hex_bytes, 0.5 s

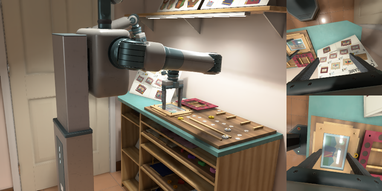R 183 479 1606, 0 100 0, 87 0 49, 105. L 3 210 1917, 26 95 14, -49 0 87, 128. Base. Camera 524, 0 25 97, 100 -2 0

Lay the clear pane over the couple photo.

8037FC807800800800110800800800800800800000800800800
